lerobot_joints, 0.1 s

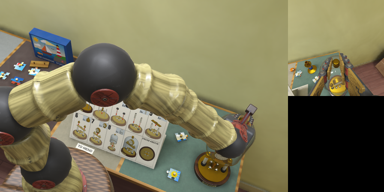R joints 76 -11 59 87 87 38 59, 347 -562 424, 72 -37 -59, -45 -89 0, 21. Torso joints 388. Base. Camera -265 -241 1245, 61 3 -79, 15 -98 9
{"j1.pos": 75.9, "j2.pos": -10.7, "j3.pos": 59.3, "j4.pos": 87.1, "j5.pos": 87.4, "j6.pos": 37.7, "j7.pos": 58.9, "grip.pos": 16, "t1.pos": 387.9, "forward.pos": 0.0, "left.pos": 0.0, "turn_left.pos": 0.0}

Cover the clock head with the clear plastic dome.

{"j1.pos": 76.2, "j2.pos": -10.1, "j3.pos": 60.4, "j4.pos": 86.6, "j5.pos": 88.5, "j6.pos": 38.1, "j7.pos": 57.7, "grip.pos": 9, "t1.pos": 387.9, "forward.pos": 0.0, "left.pos": 0.0, "turn_left.pos": 0.0}
